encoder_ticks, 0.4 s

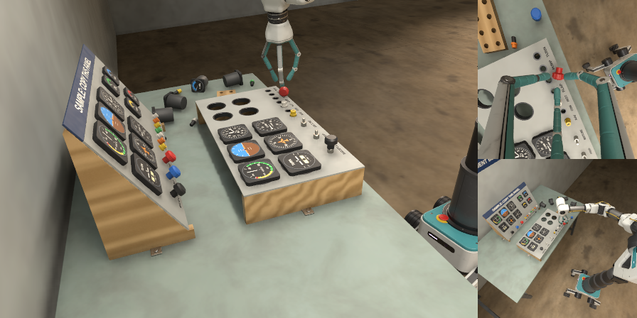R joints 47 47 -51 88 59 -104 -87, 557 -415 945, -13 -13 -98, -45 89 -6, 33, tips 0 -24 199, 20 11 198, -19 11 199. Torso joints 514. Base. Camera 1181 608 1392, -34 -78 -53, -89 44 -8
2579,2584,1470,3050,2716,868,1058,33,0,-24,199,20,11,198,-19,11,199,514,0,0,2048

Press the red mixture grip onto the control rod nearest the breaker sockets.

2638,2521,1389,2962,2690,805,1180,36,0,-25,200,22,12,199,-22,12,199,514,0,0,2048
